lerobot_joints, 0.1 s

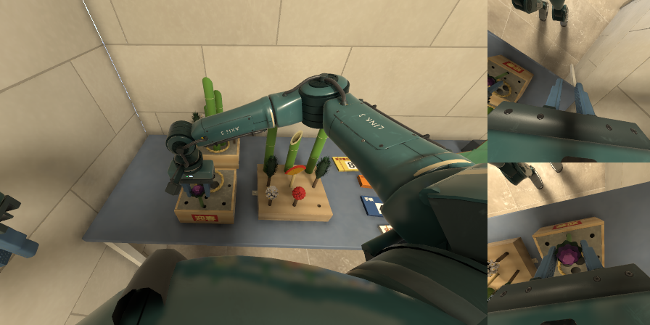R joints 88 16 -104 90 -92 75 -83, 448 -21 178, 0 1 -100, 37 93 1, 45. L joints 100 71 -85 133 -77 98 -118, 320 259 345, 0 0 -100, 1 100 0, 24. Torso joints 487. Base. Head -22 46. Camera 104 -30 636, 64 -26 -72, -38 -93 0
{"right_j1.pos": 87.8, "right_j2.pos": 16.2, "right_j3.pos": -104.4, "right_j4.pos": 90.5, "right_j5.pos": -92.3, "right_j6.pos": 74.5, "right_j7.pos": -83.3, "right_grip.pos": 41, "left_j1.pos": 100.0, "left_j2.pos": 70.9, "left_j3.pos": -84.8, "left_j4.pos": 132.8, "left_j5.pos": -77.3, "left_j6.pos": 98.3, "left_j7.pos": -117.5, "left_grip.pos": 22, "t1.pos": 486.7, "forward.pos": 0.0, "left.pos": 0.0, "turn_left.pos": 0.0, "pan.pos": -22.0, "tilt.pos": 45.9}

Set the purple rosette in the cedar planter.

{"right_j1.pos": 87.5, "right_j2.pos": 16.0, "right_j3.pos": -104.7, "right_j4.pos": 89.3, "right_j5.pos": -92.2, "right_j6.pos": 74.7, "right_j7.pos": -84.2, "right_grip.pos": 40, "left_j1.pos": 100.0, "left_j2.pos": 70.9, "left_j3.pos": -84.8, "left_j4.pos": 132.7, "left_j5.pos": -77.3, "left_j6.pos": 98.3, "left_j7.pos": -117.5, "left_grip.pos": 22, "t1.pos": 486.7, "forward.pos": 0.0, "left.pos": 0.1, "turn_left.pos": 0.0, "pan.pos": -22.0, "tilt.pos": 45.9}
